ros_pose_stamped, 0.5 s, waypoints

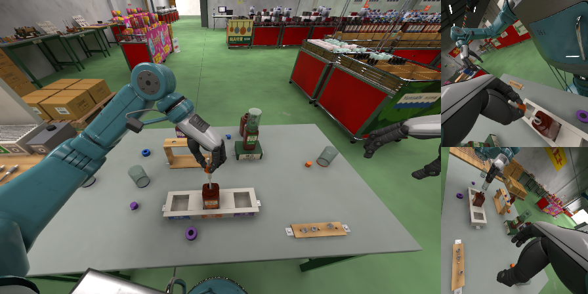R 438 -311 1093, 1 0 -100, 58 82 0, 68, tips 15 5 124, 23 88 126, 6 88 125. L 385 98 1038, -5 -4 -100, 15 99 -5, 5, tips 15 -36 124, 24 -57 126, 6 -55 125. Base. Head 12 45. Camera 157 17 1341, 70 15 -70, 21 -98 0
right_pose: {position: {x: 0.4382, y: -0.3106, z: 1.0925}, orientation: {x: 0.302, y: 0.953, z: 0.000, w: 0.003}}
right_gripper: {position: 0.0676}
right_thumb: {thumb_x: 0.0153, thumb_y: 0.0054, thumb_z: 0.1243}
right_index: {index_x: 0.0234, index_y: 0.0880, index_z: 0.1256}
right_middle: {middle_x: 0.0064, middle_y: 0.0879, middle_z: 0.1254}
left_pose: {position: {x: 0.3854, y: 0.0978, z: 1.0382}, orientation: {x: -0.078, y: -0.997, z: 0.022, w: 0.021}}
left_gripper: {position: 0.0045}
left_thumb: {thumb_x: 0.0154, thumb_y: -0.0364, thumb_z: 0.1241}
left_index: {index_x: 0.0242, index_y: -0.0573, index_z: 0.1258}
left_middle: {middle_x: 0.0064, middle_y: -0.0546, middle_z: 0.1249}
base: {forward: 0.0000, left: 0.0000, turn_left: 0.000}
head: {pan: 0.210, tilt: 0.778}

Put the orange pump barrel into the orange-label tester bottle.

right_pose: {position: {x: 0.4382, y: -0.3105, z: 1.0925}, orientation: {x: 0.302, y: 0.953, z: 0.000, w: 0.003}}
right_gripper: {position: 0.0677}
right_thumb: {thumb_x: 0.0153, thumb_y: 0.0049, thumb_z: 0.1243}
right_index: {index_x: 0.0234, index_y: 0.0882, index_z: 0.1256}
right_middle: {middle_x: 0.0063, middle_y: 0.0879, middle_z: 0.1253}
left_pose: {position: {x: 0.3853, y: 0.0983, z: 0.9692}, orientation: {x: -0.077, y: -0.997, z: 0.022, w: 0.020}}
left_gripper: {position: 0.0000}
left_thumb: {thumb_x: 0.0184, thumb_y: -0.0474, thumb_z: 0.1201}
left_index: {index_x: 0.0222, index_y: -0.0479, index_z: 0.1223}
left_middle: {middle_x: 0.0061, middle_y: -0.0523, middle_z: 0.1235}
